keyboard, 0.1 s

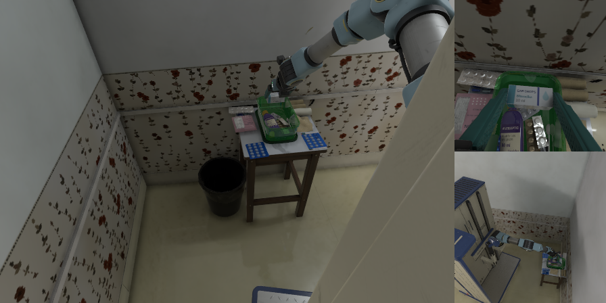R 175 582 932, -6 75 66, 100 0 9, 69. Camera 1185, -3 69 72, 100 4 0

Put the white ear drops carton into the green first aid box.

> a3 f3 w9 x1
